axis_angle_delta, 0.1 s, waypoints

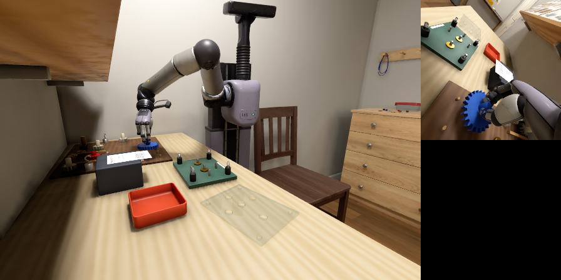R 198 -470 862, 0 0 -100, 96 -26 0, 8, tips 13 28 104, 20 49 105, 5 50 105, -8 36 47. Base. Camera 945 -478 1043, -92 32 -25, 33 95 0

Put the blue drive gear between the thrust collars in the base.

position: 5.1 5.6 1.0; rotation: 0.00 0.00 1.00 17.4; gripper: 0.0; thumb: 0.1 1.3 -0.5; index: -0.1 -0.7 -0.3; middle: 0.0 -0.6 -0.2; ring: 0.0 -0.1 0.1
base: -0.1 0.0 0.0
